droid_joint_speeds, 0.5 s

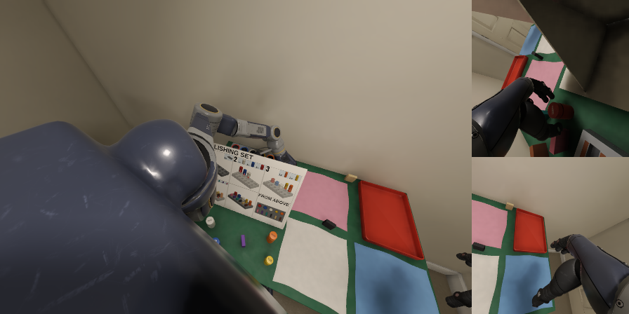R joints 60 56 -63 119 43 -98 34, 461 -239 310, 0 0 -100, 100 0 0, 96, tips 15 -12 123, 21 106 124, 4 106 125, -13 107 122, -28 104 102. L joints 50 70 -112 58 129 -53 -111, 524 241 61, 21 -2 -98, 8 100 0, 50, tips 15 -14 124, 24 -79 125, 6 -80 125, -10 -40 66, -21 -39 60. Torso joints 665. Base. Head 52 52. Camera 80 59 739, 38 48 -79, 79 -62 0

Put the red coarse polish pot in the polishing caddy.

[0.00, 0.00, 0.00, 0.00, 0.00, 0.00, 0.00, 0.00, 0.000, 0.000, 0.000, 0.000, 0.000, 0.000, 0.000, 0.000, 0.000, 0.000, 0.000, 0.000, 0.000, 0.000, 0.000, -0.01, -0.03, 0.00, -0.02, -0.01, 0.00, -0.02, 0.57, 0.000, -0.010, 0.000, 0.000, 0.010, 0.000, 0.000, 0.010, 0.000, 0.000, 0.000, 0.000, 0.000, 0.000, 0.000, 0.000, 0.000, 0.000, 0.000, 0.00, 0.00]
